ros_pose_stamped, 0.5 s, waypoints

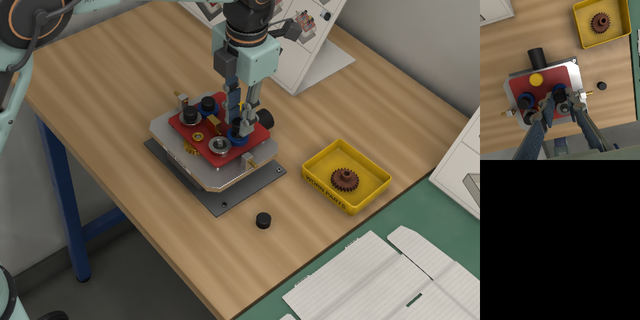R 541 53 131, 1 0 -100, 12 -99 0, 25. Base. Camera 56 -583 939, 40 52 -75, 83 -56 6
pose: {position: {x: 0.5409, y: 0.0529, z: 0.1313}, orientation: {x: -0.998, y: -0.060, z: -0.004, w: 0.002}}
gripper: {position: 0.0246}
base: {forward: 0.0000, left: 0.0000, turn_left: 0.000}

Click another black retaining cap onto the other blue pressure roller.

pose: {position: {x: 0.5397, y: 0.0525, z: 0.1163}, orientation: {x: -0.998, y: -0.059, z: -0.004, w: 0.002}}
gripper: {position: 0.0138}
base: {forward: 0.0003, left: 0.0002, turn_left: 0.000}
